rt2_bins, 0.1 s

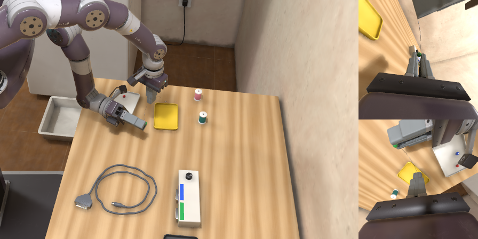R 523 21 901, 1 0 -100, -77 64 -1, 0. L 490 -66 863, 84 -54 -3, -25 -43 87, 11. Camera 444 -1067 1974, 12 67 -73, 99 -7 9

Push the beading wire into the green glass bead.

0 128 127 128 128 128 130 255 128 128 128 128 128 128 255
